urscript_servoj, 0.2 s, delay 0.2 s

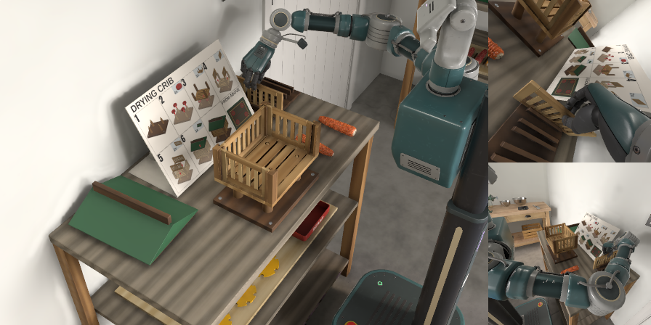R joints 81 34 -77 66 108 -68 -69, 663 -90 930, 20 0 -98, -2 100 0, 7, tips 16 37 124, 21 59 124, 4 59 123, -10 40 66, -22 39 60. Torso joints 643. Base. Camera -251 1228 2063, 43 -59 -68, -81 -58 -2
servoj([1.4216, 0.5896, -1.3442, 1.1458, 1.8932, -1.1818, -1.2028])
rq_move(237)
set_thumb([0.016, 0.037, 0.124])
set_index([0.021, 0.059, 0.124])
set_middle([0.004, 0.059, 0.123])
set_ring([-0.010, 0.040, 0.066])
set_little([-0.022, 0.039, 0.060])
set_torso([0.643])
set_base([0.000, 0.000, 0.0000])

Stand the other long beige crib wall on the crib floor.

servoj([1.4294, 0.5891, -1.3420, 1.1451, 1.8947, -1.1894, -1.1989])
rq_move(255)
set_thumb([0.016, 0.049, 0.121])
set_index([0.021, 0.053, 0.122])
set_middle([0.004, 0.054, 0.121])
set_ring([-0.010, 0.041, 0.066])
set_little([-0.021, 0.039, 0.060])
set_base([0.000, 0.000, 0.0001])
